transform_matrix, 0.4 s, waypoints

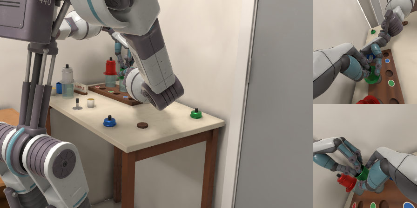R 826 321 113, 33 91 -25, 94 -35 0, 30, tips 23 22 153, 23 89 155, 9 55 79. L 827 331 156, 0 0 -100, -15 99 0, 2, tips 22 -46 153, 33 -68 155, 9 -67 154. Base. Camera -804 -813 581, 82 48 -30, 51 -86 4
right matrix: 0.089 0.938 0.335 0.826 0.229 -0.346 0.910 0.321 0.969 -0.004 -0.245 0.113; gripper: 0.030; thumb: 0.023 0.022 0.153; index: 0.023 0.089 0.155; middle: 0.009 0.055 0.079
left matrix: -0.988 -0.153 -0.001 0.827 -0.153 0.988 -0.001 0.331 0.002 -0.001 -1.000 0.156; gripper: 0.002; thumb: 0.022 -0.046 0.153; index: 0.033 -0.068 0.155; middle: 0.009 -0.067 0.154
base: 0.000 0.000 0.000

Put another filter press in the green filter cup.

right matrix: 0.091 0.938 0.334 0.826 0.232 -0.346 0.909 0.321 0.969 -0.005 -0.249 0.111; gripper: 0.014; thumb: 0.022 0.035 0.151; index: 0.024 0.076 0.152
left matrix: -0.988 -0.153 -0.009 0.827 -0.153 0.988 0.001 0.331 0.008 0.002 -1.000 0.155; gripper: 0.000; thumb: 0.022 -0.049 0.152; index: 0.033 -0.066 0.154; middle: 0.009 -0.066 0.153
